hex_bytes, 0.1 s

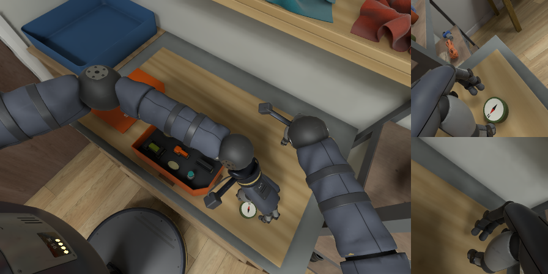R 272 543 280, 0 100 0, 63 0 78, 21, tips 15 29 125, 24 65 125, 6 65 125, -10 41 66, -21 39 60. L 150 569 84, 0 100 0, -80 0 61, 57, tips 15 -11 124, 24 -83 125, 6 -83 126, -10 -40 66, -21 -39 59. Base. Camera 642, 4 89 46, 100 -4 0

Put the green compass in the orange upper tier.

800800800800800800C7D8008008008008008008008008008008008008008008007FE7FE81B800800800692800800800800800800800800800800800800800800800800800800
